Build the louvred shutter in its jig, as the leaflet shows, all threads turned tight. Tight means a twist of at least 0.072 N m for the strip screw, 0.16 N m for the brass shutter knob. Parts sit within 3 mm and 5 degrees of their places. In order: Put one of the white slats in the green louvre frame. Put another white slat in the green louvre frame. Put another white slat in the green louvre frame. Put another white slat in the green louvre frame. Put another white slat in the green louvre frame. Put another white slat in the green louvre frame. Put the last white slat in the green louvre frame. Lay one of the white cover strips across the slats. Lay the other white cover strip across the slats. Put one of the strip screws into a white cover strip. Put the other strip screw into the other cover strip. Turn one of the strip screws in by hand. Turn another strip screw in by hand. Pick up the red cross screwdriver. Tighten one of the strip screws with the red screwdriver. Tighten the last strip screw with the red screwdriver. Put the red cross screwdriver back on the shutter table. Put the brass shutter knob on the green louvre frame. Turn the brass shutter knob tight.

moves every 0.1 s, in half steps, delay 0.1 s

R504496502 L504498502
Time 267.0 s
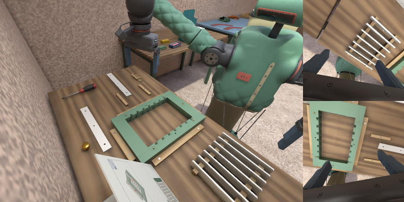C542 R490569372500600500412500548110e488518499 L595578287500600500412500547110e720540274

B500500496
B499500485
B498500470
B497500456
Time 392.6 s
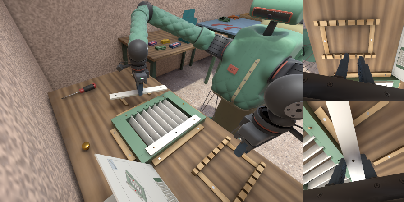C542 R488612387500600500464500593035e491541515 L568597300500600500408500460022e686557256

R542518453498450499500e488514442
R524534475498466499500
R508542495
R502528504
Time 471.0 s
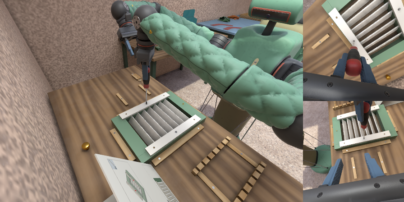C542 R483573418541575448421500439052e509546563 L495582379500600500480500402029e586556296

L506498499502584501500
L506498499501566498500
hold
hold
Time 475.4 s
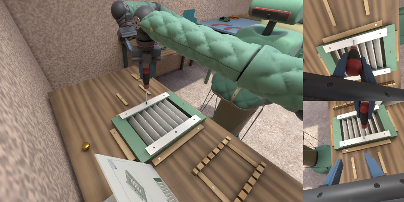C542 R483573418541575448421500439052e509546563 L494583378501600500600499507029e591543297

hold
hold
hold
L504502500500532500500
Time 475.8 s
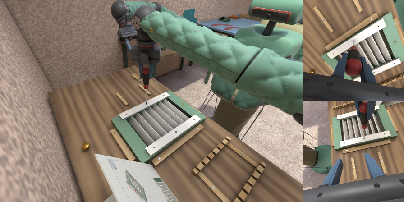C542 R483573418541575448421500439052e509546563 L494583378500600500599500486029e590544297

L503502502502562501500
L503502502502576501500e483530504
L503502499503572499500
L503502499503548499500
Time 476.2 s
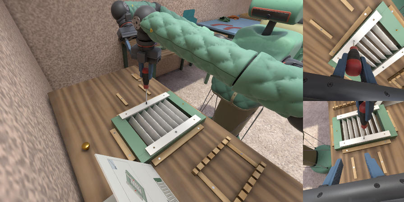C542 R483573418541575448421500439052e509546563 L494583378500600500586500448029e589547297

hold
L504502500500504500500
hold
L504502500500506500500
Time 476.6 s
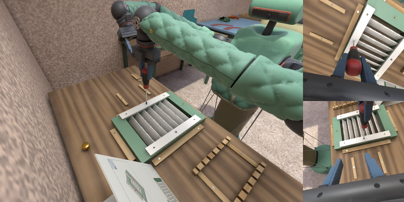C542 R483573418541575448421500439052e509546563 L494583378500600500577500437029e589548297

L503502499501530498500
L503502499501558498500e487522506
L504502500501574498500
L504502500502574501500
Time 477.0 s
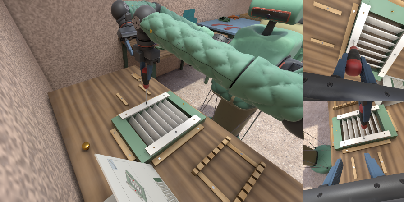C542 R483573418541575448421500439052e509547563 L494583378500600500558500418029e588551297

L504502500502548501500e488520504
L503502499501520498500
hold
hold
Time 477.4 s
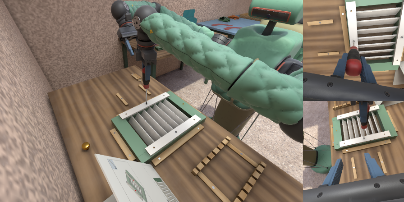C542 R483573418541575448421500439052e509546563 L494583378500600500533500406029e588552296

L504502500500532500500
L504502500500562500500
L504502500503576499500e488526504
L506502499503572499500
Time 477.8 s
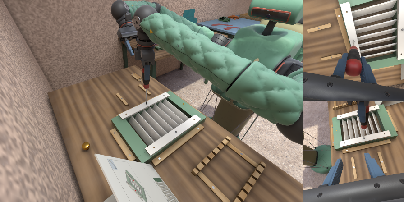C542 R483573418541575448421500439052e509546563 L494583379500600500506500400029e587554297

L506502499500548500500
L504502500500520500500
hold
hold
